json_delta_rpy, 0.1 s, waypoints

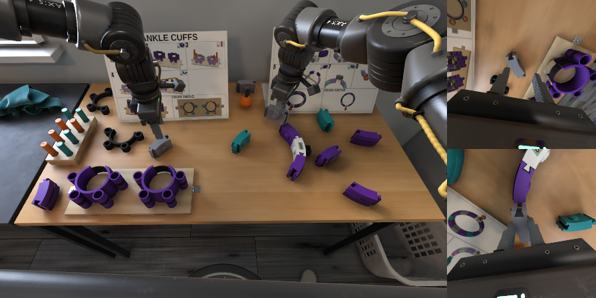R 666 -171 99, 0 0 -100, -84 54 0, 27. L 542 211 129, 0 0 -100, -98 -17 0, 47. Head 2 54. Camera 123 3 611, 59 2 -81, 4 -100 0

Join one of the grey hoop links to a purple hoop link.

{"right": {"position": {"x": -0.8, "y": -0.2, "z": -23.1}, "rotation": {"roll": 0.0, "pitch": -0.1, "yaw": -0.5}, "grip": 0.00}, "left": {"position": {"x": -0.1, "y": -0.1, "z": 0.1}}}
